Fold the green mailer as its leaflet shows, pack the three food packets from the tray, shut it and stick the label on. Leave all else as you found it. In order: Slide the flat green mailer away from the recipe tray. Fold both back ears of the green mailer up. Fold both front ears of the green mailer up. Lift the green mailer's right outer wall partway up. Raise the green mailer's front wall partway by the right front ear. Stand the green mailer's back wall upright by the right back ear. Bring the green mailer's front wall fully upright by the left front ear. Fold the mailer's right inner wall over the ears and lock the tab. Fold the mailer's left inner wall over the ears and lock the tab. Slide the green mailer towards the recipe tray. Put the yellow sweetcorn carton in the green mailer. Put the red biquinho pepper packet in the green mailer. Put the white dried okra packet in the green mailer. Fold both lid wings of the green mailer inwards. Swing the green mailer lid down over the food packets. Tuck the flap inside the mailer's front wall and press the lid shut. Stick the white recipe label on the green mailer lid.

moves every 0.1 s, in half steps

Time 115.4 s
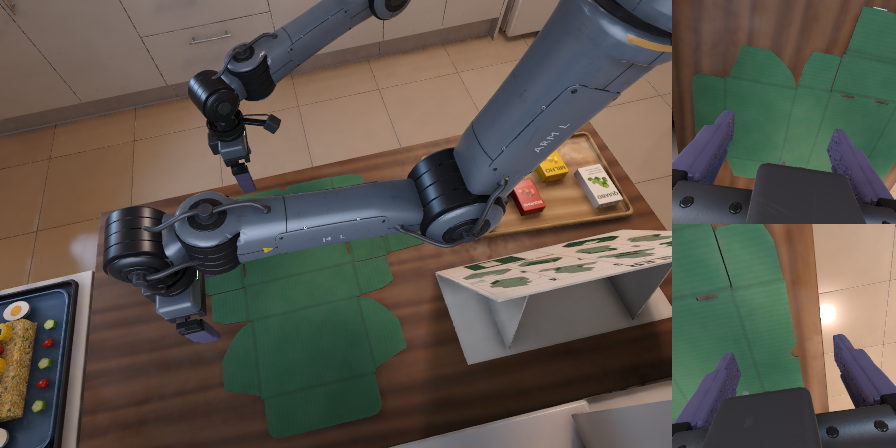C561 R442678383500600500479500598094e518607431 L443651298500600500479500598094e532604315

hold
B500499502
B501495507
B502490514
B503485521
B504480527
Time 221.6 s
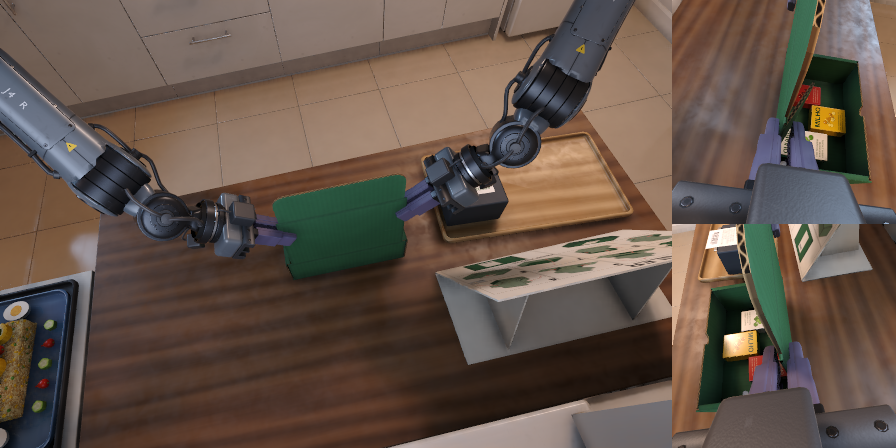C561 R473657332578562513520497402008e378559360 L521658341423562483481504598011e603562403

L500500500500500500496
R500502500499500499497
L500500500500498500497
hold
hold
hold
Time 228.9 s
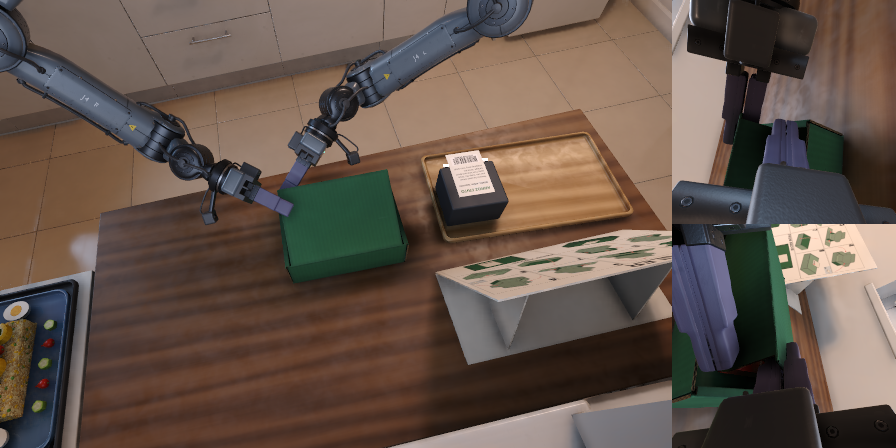C561 R469672353588529461509411456007e368587384 L464677366445542428490582556000e565605410

R496522516477500495500 L499522513506500500500
R498516511486500498500 L500512508
L500502500501498501500
hold
L500498494500500500500
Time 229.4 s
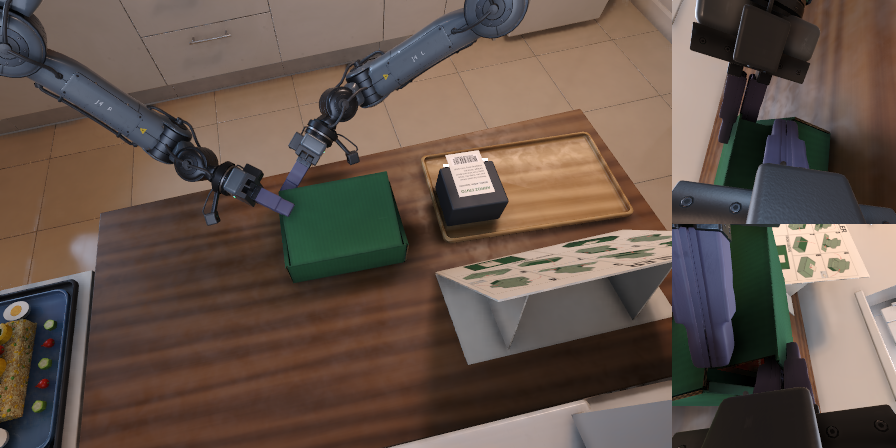C561 R469674354588524459508407463007e371592387 L464680368445544429489580559000e564607411

hold
L501496496
L509484511504500501500
L521466528507500501500e537482496
L535458519509500503500e549472488
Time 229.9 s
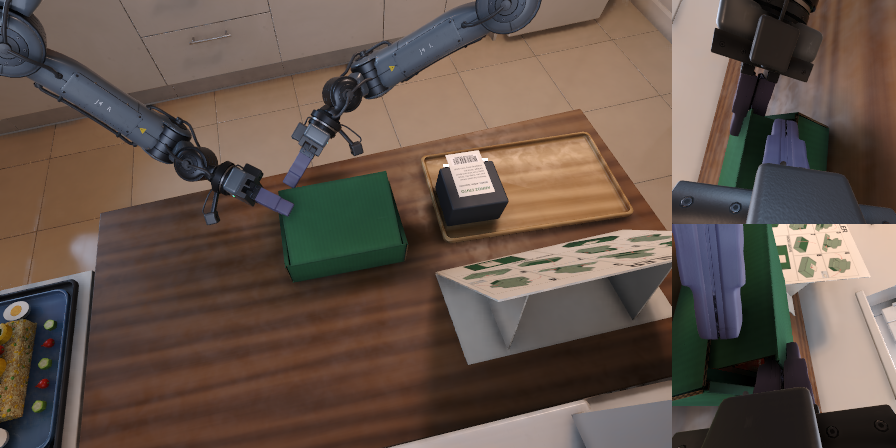C561 R469674354588524459508407463007e371592387 L467675372444547431489578562000e568604411

L539452493509500503500
L543450477510500501500
L543450474510500501500
L546464471511500502500
L548482469511500502500
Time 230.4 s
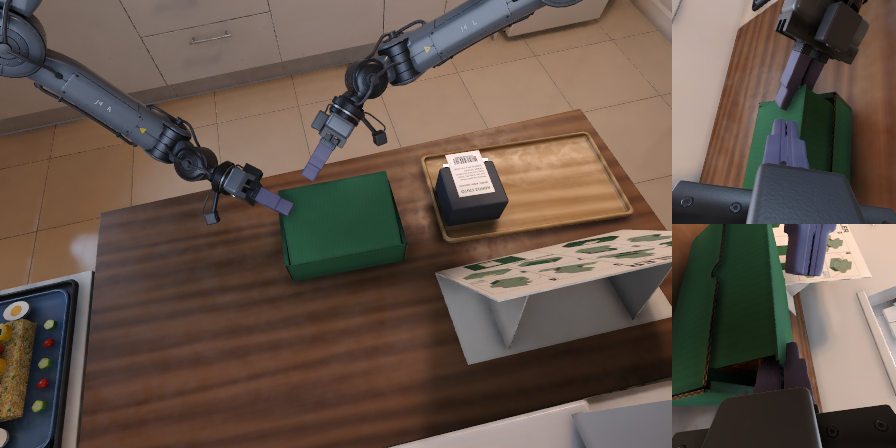C561 R469675355588525459509408463007e371592387 L479663366444552436488571569000e585592407

L546510469511500502500e532464492
R499498501500500497540 L539536470510500504500e514478491
R499498501500500497540 L525534479
R500500500499500499540 L508514494503500500500
R500500500499500499540
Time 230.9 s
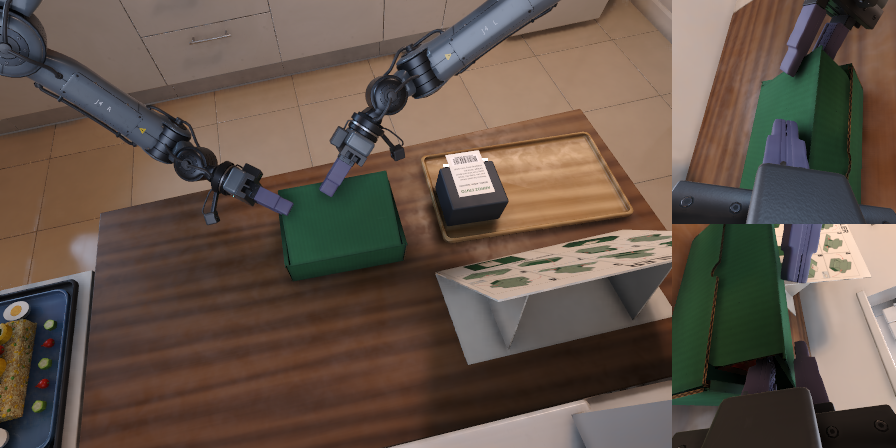C561 R469675355588524459509407463029e371592387 L487668360443555439486567573000e589587406

R500498500500500497528
L500500500
R501500501
hold
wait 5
R500500497
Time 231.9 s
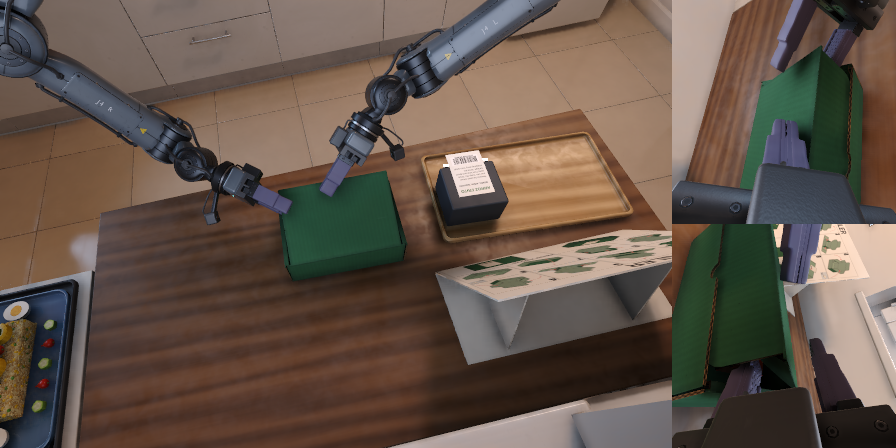C561 R469675355588523459508407463050e371592388 L486668360443555439486567573000e589587406

R501500496
hold
hold
hold
R488500492500502500500
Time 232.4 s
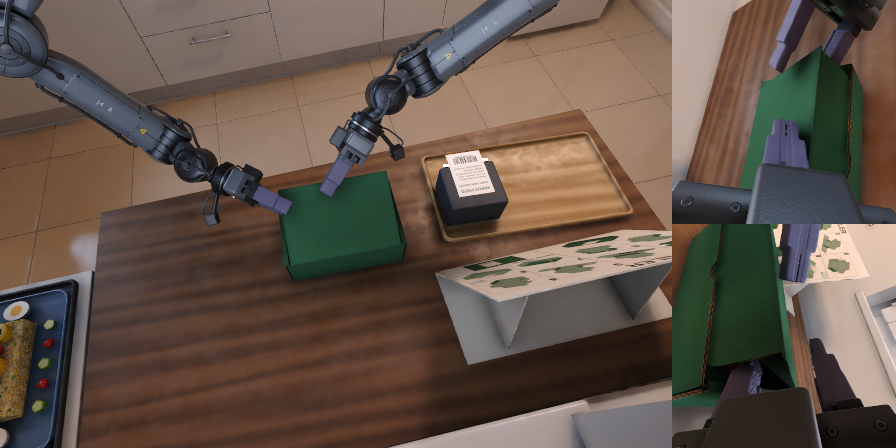C561 R469675354588523459508407463050e371592388 L486668360443555439486567573000e589587406

R474500484
R461498483500502500500
R456494486
R451486488e477478498
R453478483504502501494 L499502501
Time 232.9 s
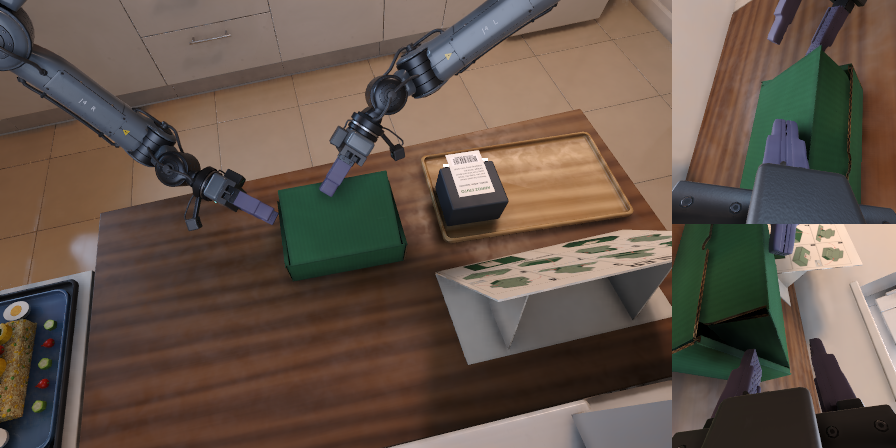C561 R459673350588523458507407463050e366588388 L487668360443555439486567573000e589587406

R457474485522506512500 L499510504
R464474491540512524500 L497518509
R470474491549514529500 L496522510
R477476492553514531494 L496524510
R485480486553514531500 L499526510
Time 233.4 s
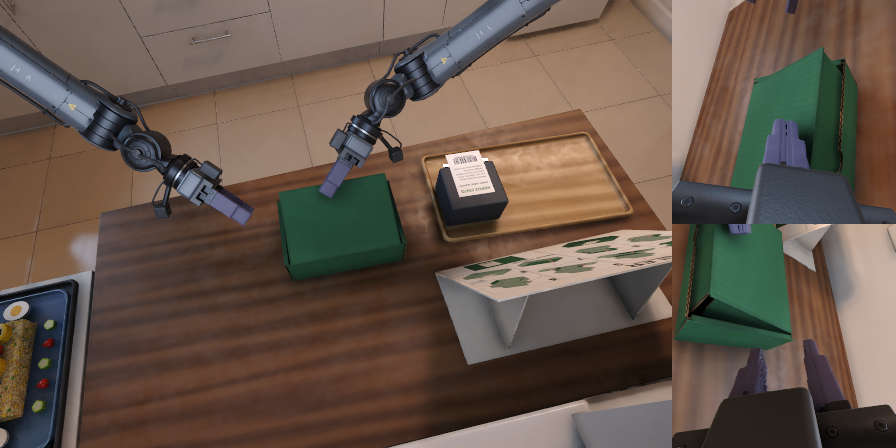C561 R449666347575555463518429432038e353567385 L486673362443555439486567573000e587590407

R495486482552514529494e504442460 L499526510
R509492473552514529500 L499524507
R517498467552514532494 L500520506
R521500462552514532500 L499518504
R521502462549514529494 L499518504
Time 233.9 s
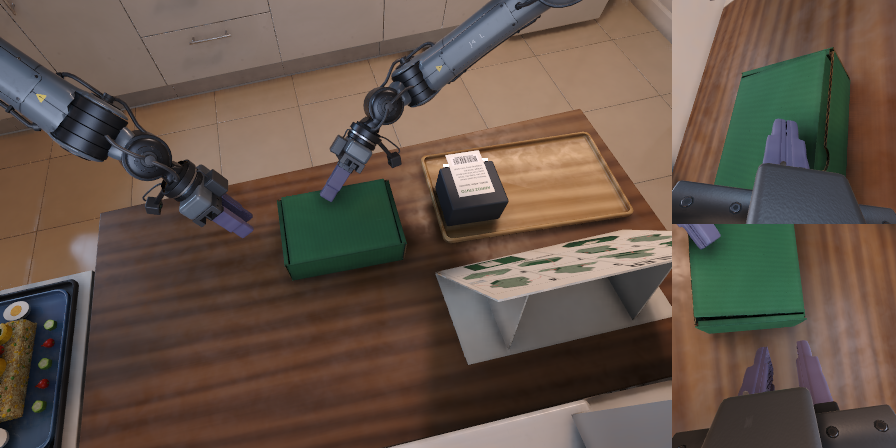C561 R451664339551586489520476405026e362556370 L486679364443555439486567573000e585593408

R515500478532510519500 L500514503
R507500493512502508494 L500510503
L500508503
R501500501500500500495 L499506501
R501500501 L500504500
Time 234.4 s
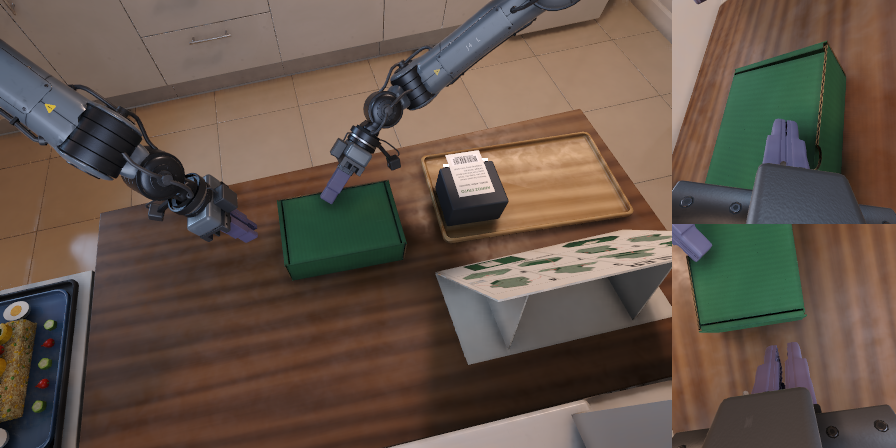C561 R453664337543590500518491402009e370555364 L486681364443555439486567573000e584594409

R500502500500500500497
hold
R500500500500500500497
L501494501497500500500
L505454510489502498500e516486501
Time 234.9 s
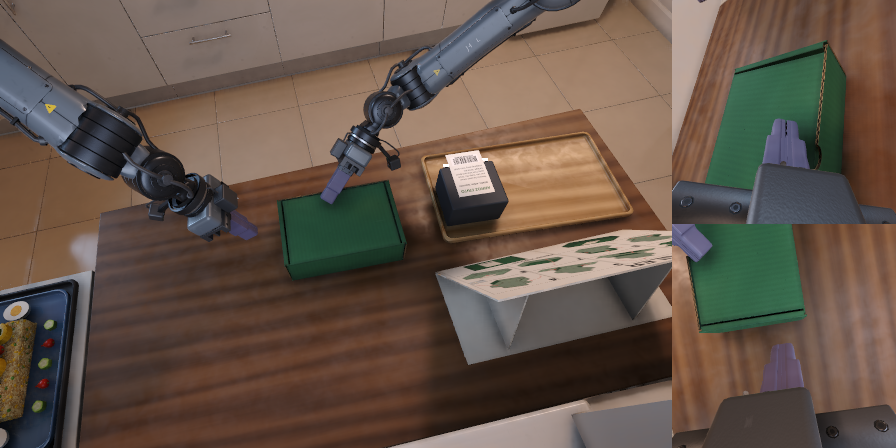C561 R453664337543590500518491402000e370555364 L486681364443555439487567573000e584595409

L515418519479502497526
R503500500 L549430524473502497500e553482543
L583460525472502495500e560484564
L603480527472502495500e562482577
L606488524473502497500
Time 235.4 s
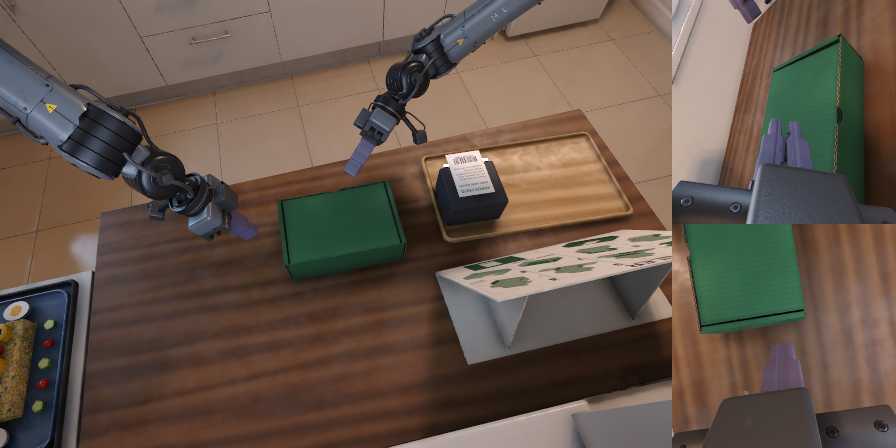C561 R453664337543590500518491402000e370555364 L502667371444542429491583556014e597589421

L607492526476502497500
L607490526476502497500
L606492527474502495500e535476560
L604492526474502495500
L604492526476502497500
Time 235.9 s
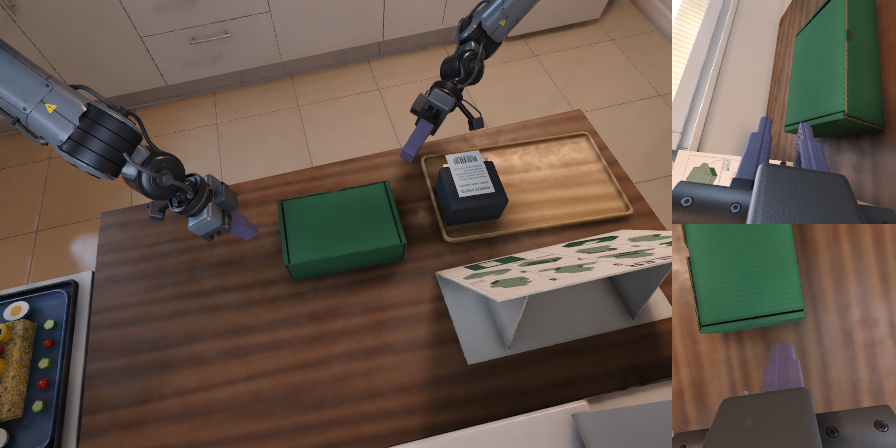C561 R453664337543590500518491402000e370555364 L531664379443527422496594535026e608582437

L597492522477502498500
L560496515484502499500
L519498504
hold
L499500499
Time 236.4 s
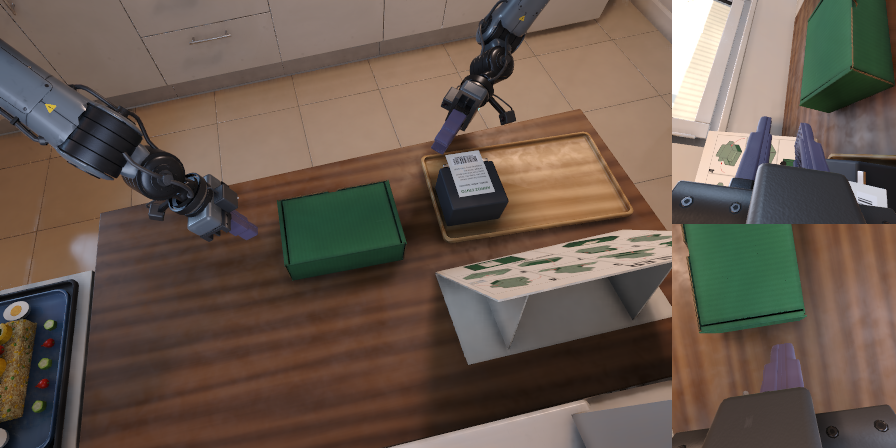C561 R453664336543590500518491402000e370555364 L544663382442518420498597524026e610580441

hold
B496508501
B489521504
B481534506
B477543507
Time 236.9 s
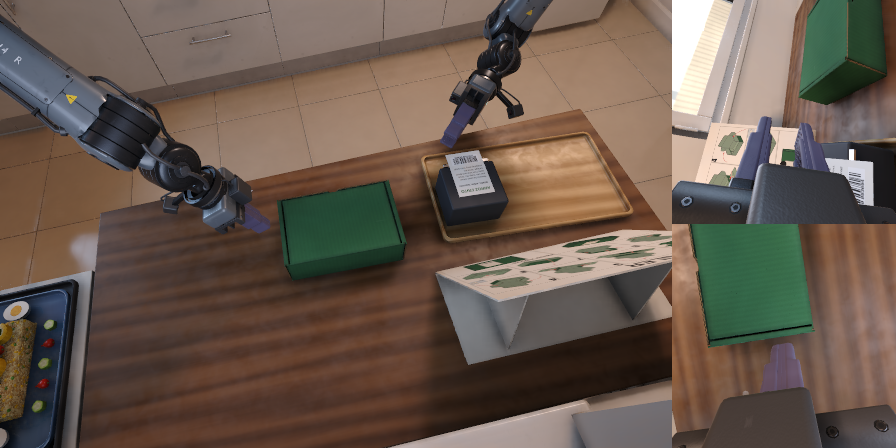C561 R461664341543590500519491402000e378555368 L552663388443518420497597524026e617580448

B477544508
B480537507
B486526504
B494511502
hold
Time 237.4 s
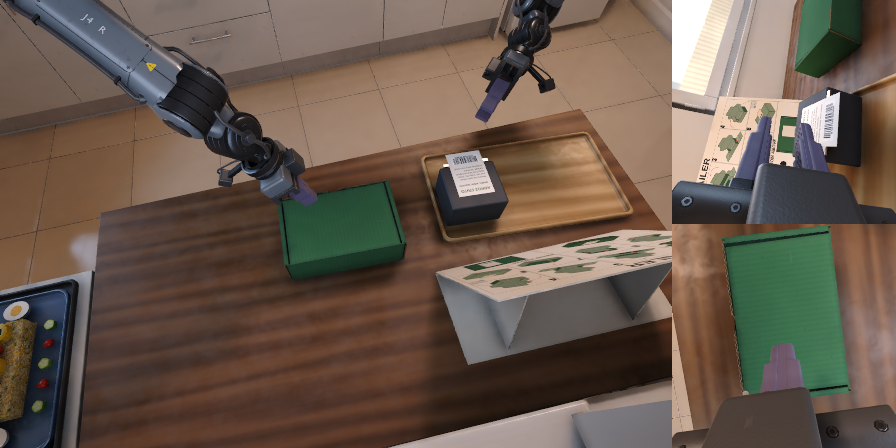C561 R481664354543590501521492403000e396555378 L571663402445519418497597524026e633580463

hold
hold
hold
hold
hold
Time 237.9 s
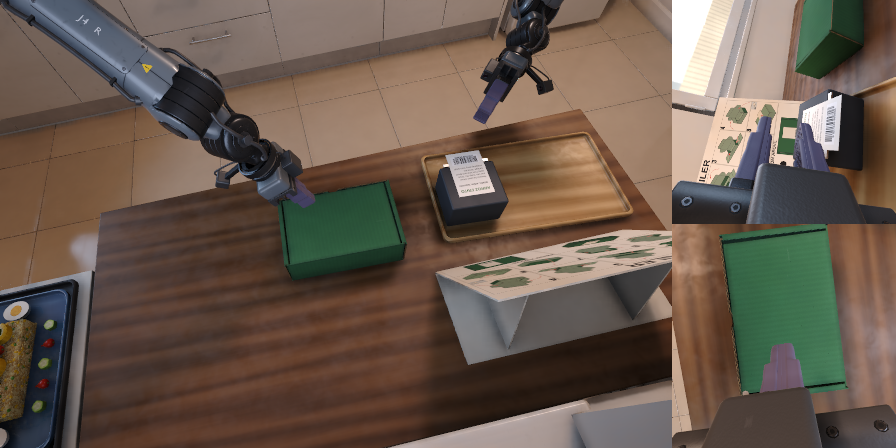C561 R479664353543590501521491403000e395555377 L569663401445518418497597524026e632580462

L499536501
L499572501500498500500
L494582500
L494576500500498500500
L500546500
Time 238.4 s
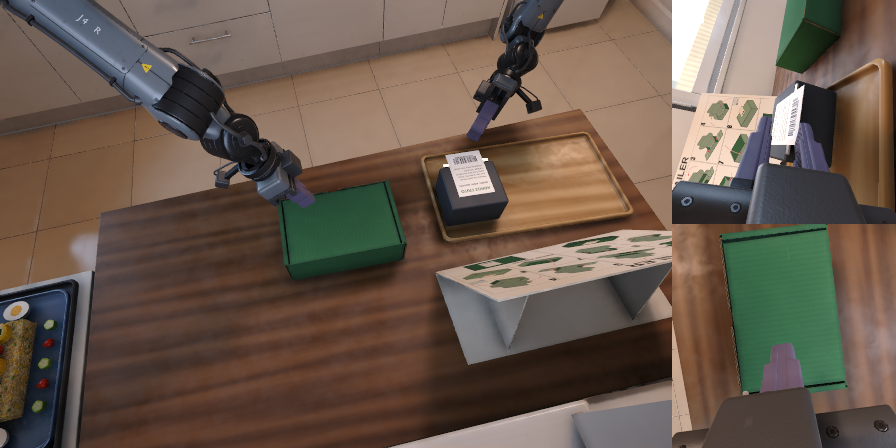C561 R479664353543590501521491403000e395555377 L569679401446518418496597523026e622594463

L500516500501498499500
hold
hold
hold
hold
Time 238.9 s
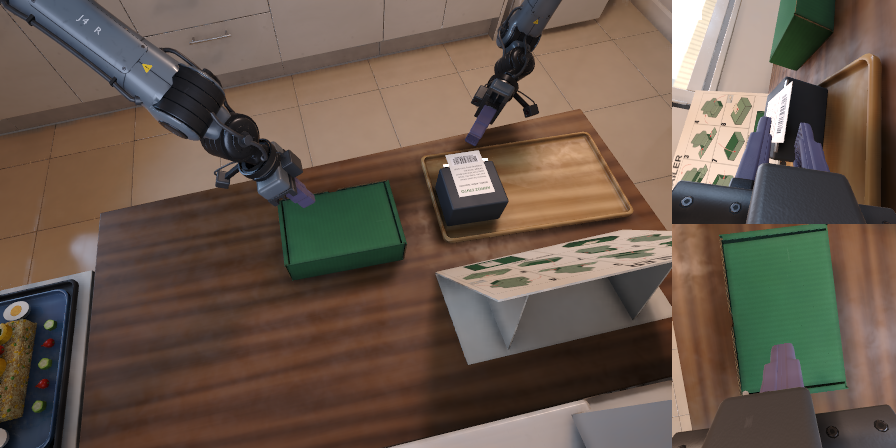C561 R479664353543590501521491403000e395555377 L569681401447519418497597524026e620596463

L489502482500502500500
L476506464
L472506463
L476504473
L485502481
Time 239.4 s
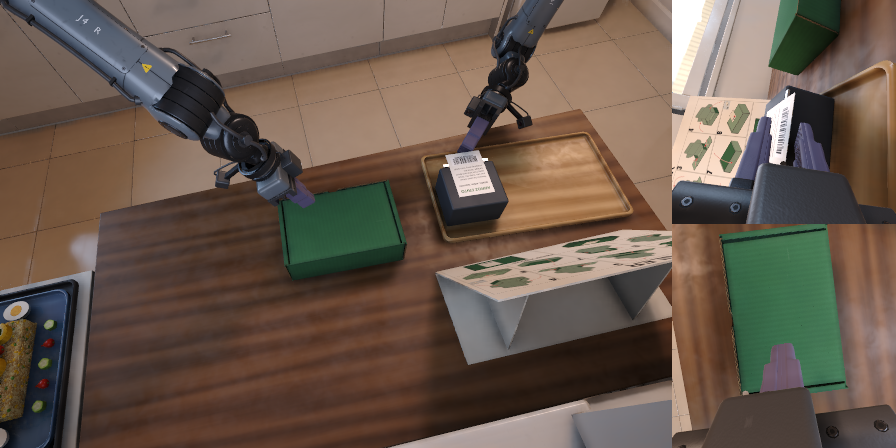C561 R479664353543590501521491403000e395555377 L563682393446518418497597524026e618597459

L491500486e495502485
L493502493
hold
hold
L501500501500500500494
hold
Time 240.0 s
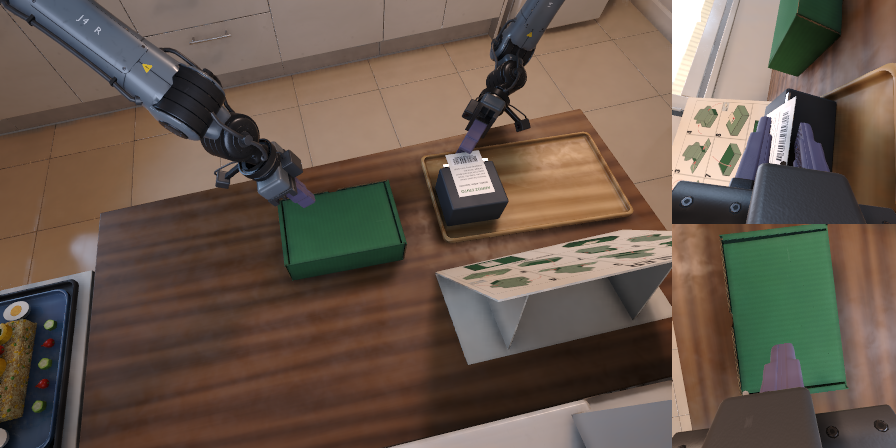C561 R479664353543590501521491403000e395555377 L562683392446519418497597524026e617598457

hold
hold
hold
L500500500500500500494
hold
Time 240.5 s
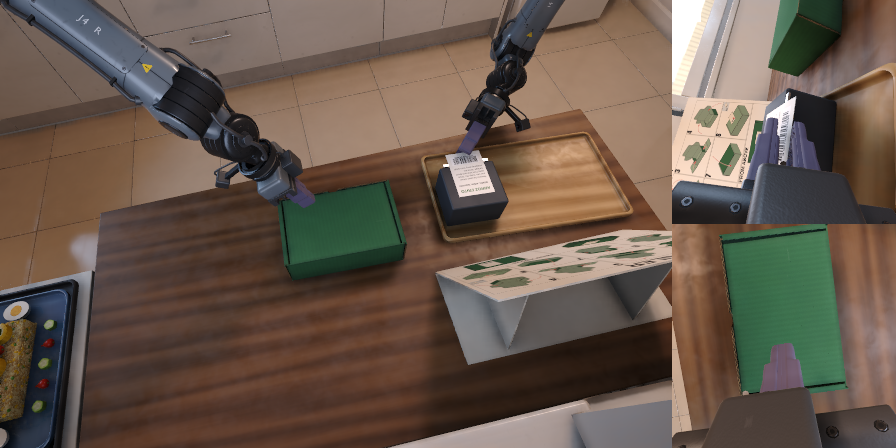C561 R479664353543590501521491403000e395555377 L562683392446519418497597524014e617598458

L500500500500500500495
hold
L500498500500500500497
hold
L500502500500500500497
